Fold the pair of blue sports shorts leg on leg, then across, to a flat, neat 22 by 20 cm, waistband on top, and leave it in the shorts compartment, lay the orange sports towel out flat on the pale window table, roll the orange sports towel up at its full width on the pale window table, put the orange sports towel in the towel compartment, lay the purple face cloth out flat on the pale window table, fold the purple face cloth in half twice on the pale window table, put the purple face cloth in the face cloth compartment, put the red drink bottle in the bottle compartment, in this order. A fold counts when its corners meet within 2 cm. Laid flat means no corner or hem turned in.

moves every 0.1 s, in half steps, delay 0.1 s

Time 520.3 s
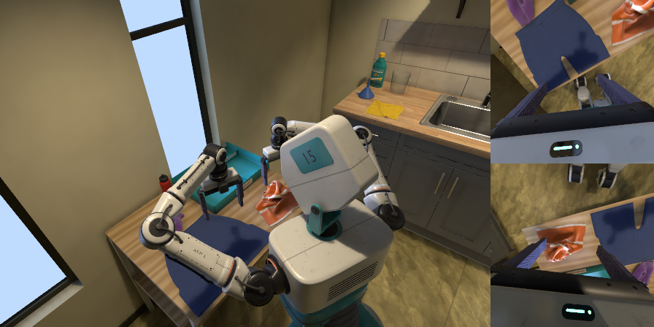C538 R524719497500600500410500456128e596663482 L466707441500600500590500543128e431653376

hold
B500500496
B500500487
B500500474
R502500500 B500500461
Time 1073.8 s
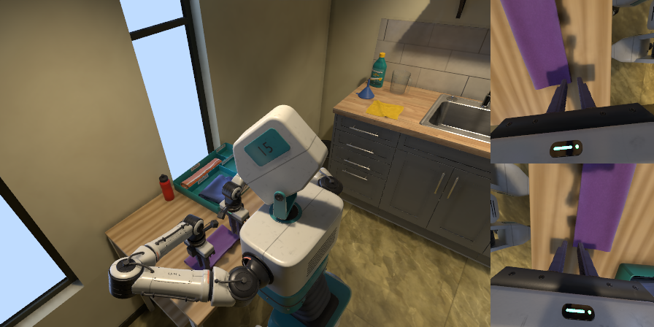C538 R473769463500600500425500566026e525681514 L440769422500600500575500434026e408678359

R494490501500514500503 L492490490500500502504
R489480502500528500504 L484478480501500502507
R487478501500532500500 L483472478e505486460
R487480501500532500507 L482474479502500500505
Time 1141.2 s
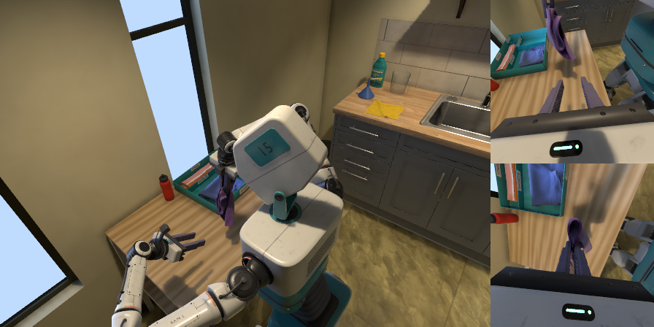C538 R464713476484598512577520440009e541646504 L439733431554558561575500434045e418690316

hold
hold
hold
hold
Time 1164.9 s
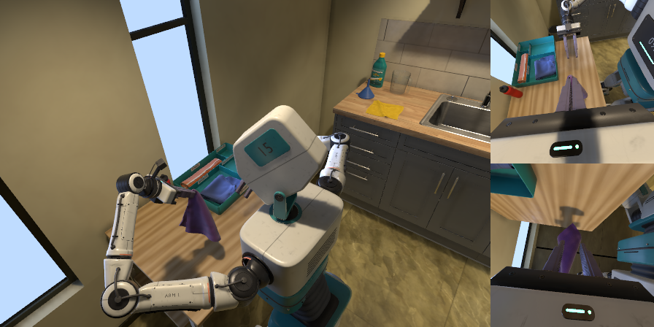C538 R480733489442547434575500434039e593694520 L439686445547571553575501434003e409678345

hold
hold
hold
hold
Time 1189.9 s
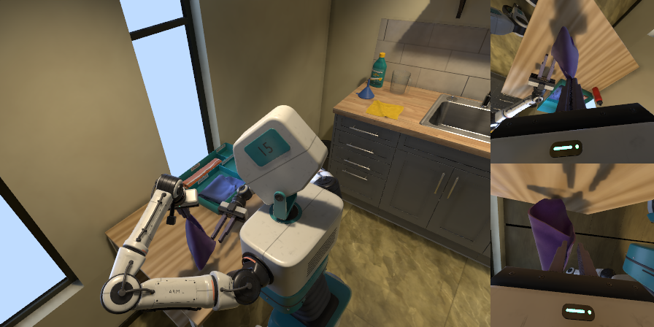C538 R452752442454514412588500453026e552718522 L432704436495591541401500488003e414664340

R485504478
R484504480
R490502490
R497500495
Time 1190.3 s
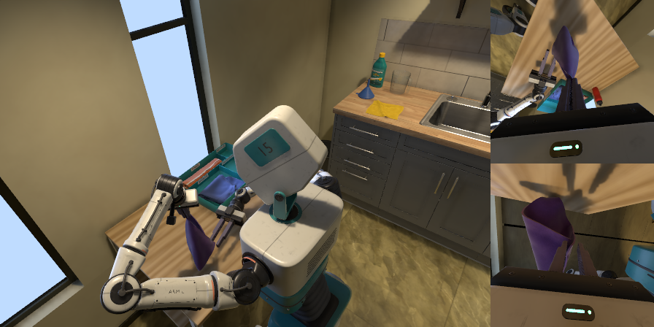C538 R450753438454514412588500453026e548719520 L432704436495591541401500488003e414664340

hold
R500500500500500500488
hold
hold
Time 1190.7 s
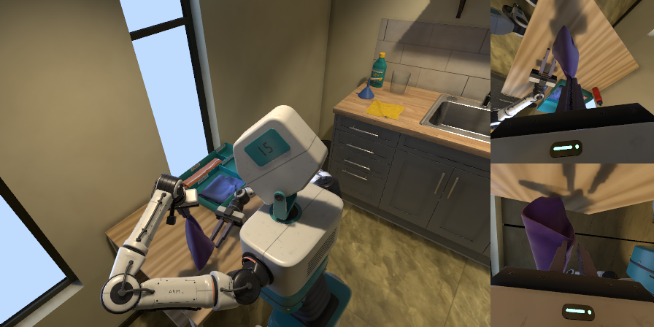C538 R449753437454514412588500453026e547719520 L432704436495591541401500488003e414664340

hold
hold
hold
R500500500500500500493
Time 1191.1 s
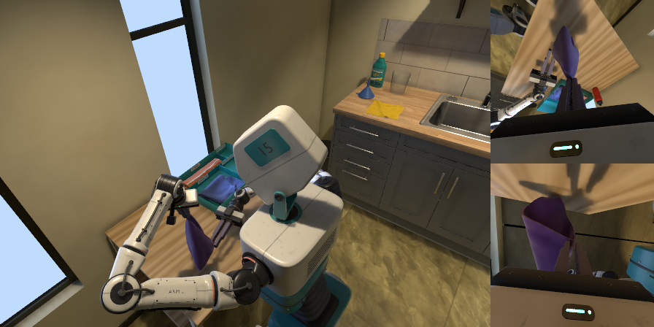C538 R449753437454514412588500453014e547719520 L432704436495591541401500488003e414664340

R500500500500500500493
R500500500500500500495
hold
hold
hold
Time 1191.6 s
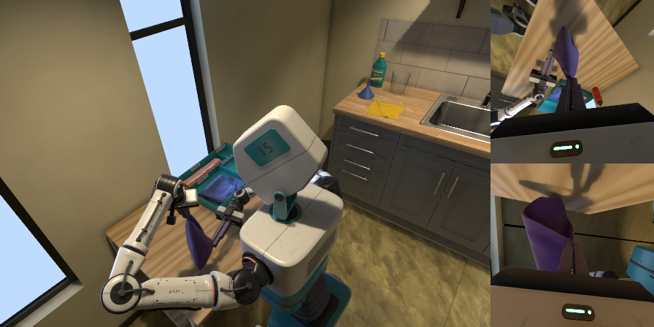C538 R449753437454514412588500453004e547719520 L432704436495591541401500488003e414664340

hold
hold
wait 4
R505494505504500499500 L499498496498488500500
R508490510509502496500 L496496493496474499500e508480502
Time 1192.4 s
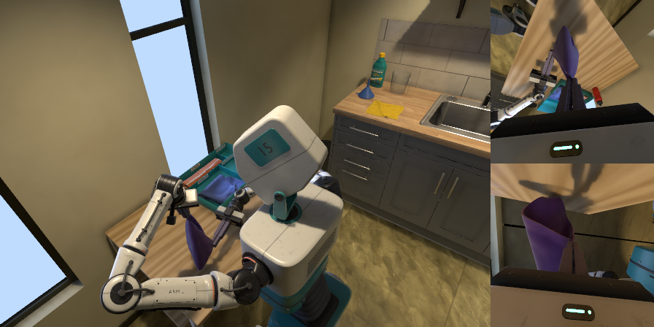C538 R449753437454514412588500453003e547719520 L432704436495591540401500487003e414664340

R509488512510504494500 L496494491496470499500
R509490512510502494500 L496494491496470499500
R507488512510502494500 L496496491496468499500
R508488510512502494500 L494498490497468497500
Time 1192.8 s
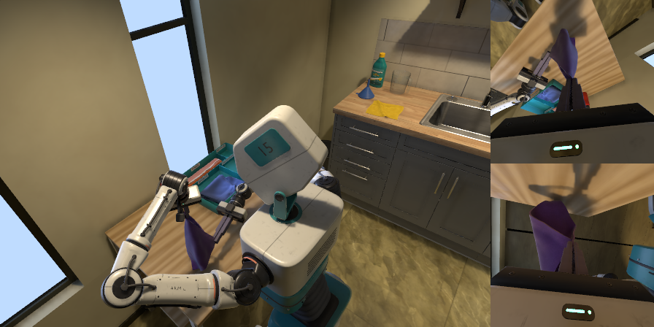C538 R451750440453523415587500451003e550712523 L431703434487592536406500465003e416660341

R510488510512504494500 L496498491497468497500
R510488510510504494500 L496496491496468499500
R508488510510502494500 L496498491498470500500e511478507
R508486510510502494500 L496498489498470500500
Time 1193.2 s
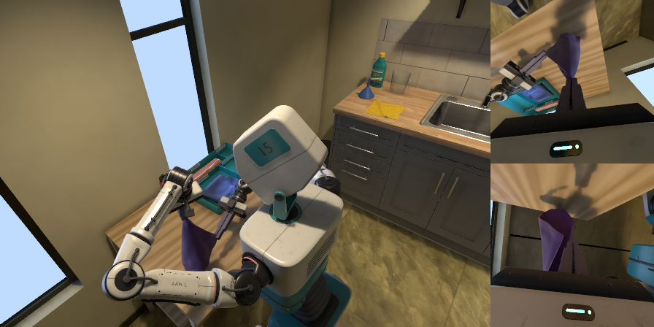C538 R453748443451531418586500449003e552703525 L430702432480594529418500443003e417656344

R508486510512502493500 L496500489497470497500
R508488510512502493500 L498500491497470495500
R508488508510502492500 L498500489497470495500
R508486508510502492500 L497500487497470495500
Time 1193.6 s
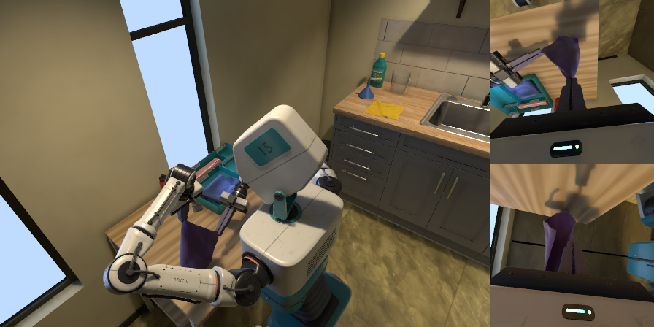C538 R455745445452541422585500448003e553693525 L429702430476595522433501426003e419653346

R506484508512502493500 L496502489497470493500
R506486508512502493500 L496502489496470493500e508488508
R508486508512504493500e500444490 L496502489496470493500e509486506
R508486510512504493500e499442487 L498500489497470495500
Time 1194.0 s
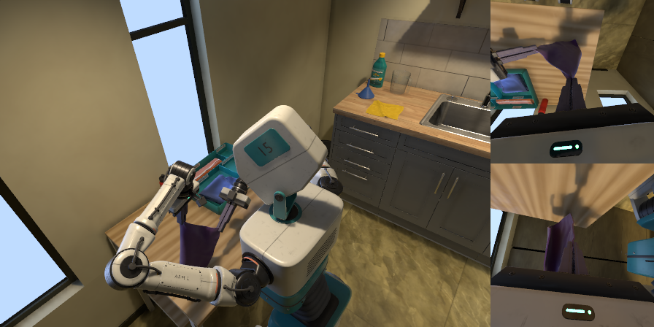C538 R457742447453550427584500446003e553683524 L429702427477596514452501412003e420651347

R506486508512502493500 L496502489497470495500
R506486508510502492500 L496504489497470493500
R508484508510502492500 L498504489497470493500
R508484508512502493500 L499504487497470495500
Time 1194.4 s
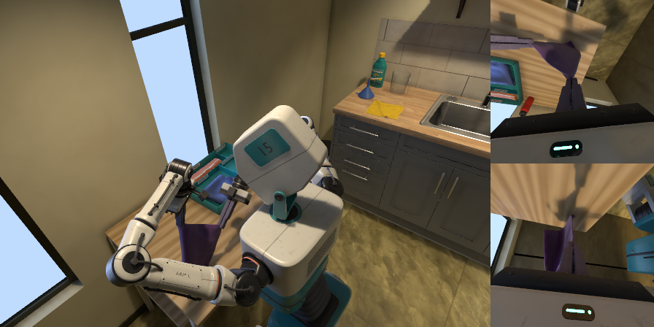C538 R458738449455558433583500444003e553671521 L428703425479598507474501404003e421649349

R509484506512502493500 L499502487497470493500
R507484506512504493500 L498502489497470493500
R507484506512504491500 L498504489499470494500e505494497
R509482506513504489500 L501506488502470492500
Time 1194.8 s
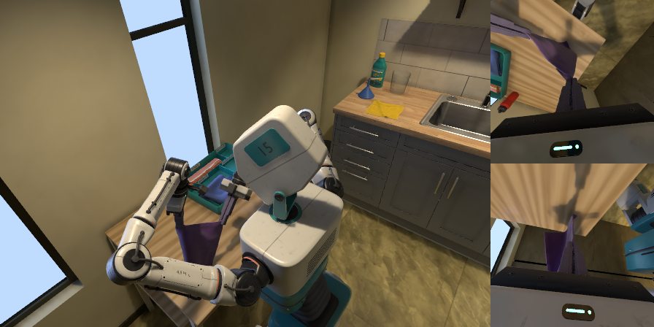C538 R460734450457567439581500442003e553661517 L428704422483599501497500400003e422649350

R509480506515504489500 L501506488502470490500
R509482506515502489500 L500508490503470488500
R507480506515502489500 L500508490502470490500
R507480506515504487500 L501510488502472490500
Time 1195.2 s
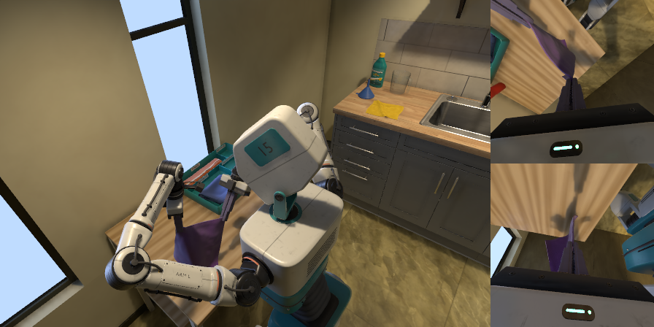C538 R462730451462576448580500440003e553649510 L428705420490600500520501402003e421649347

R507480504515504487500 L501510488502472490500e500506482
R507478504515504489500 L501510488502472490500
R507478504515502489500 L502510490502470490500
R507478504513502489500e495474470 L502512490504470491500
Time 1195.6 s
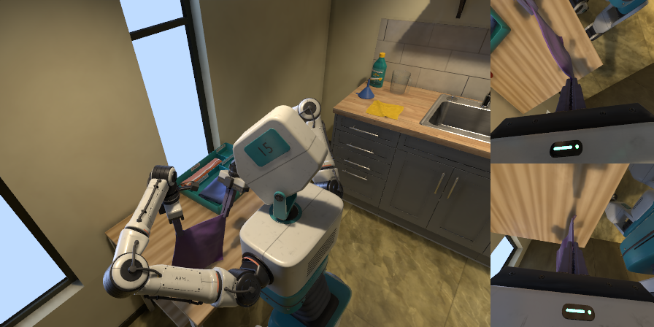C538 R464725453467585459578500438003e552639501 L428707417498600500541501409003e421651344

R505476503515504487500e492478473 L503514488504472491500
R506476501518504486500 L505512489505472489500
R506476499520504484500 L507514489507472489500
R506474499521504482500 L507518487509472488500
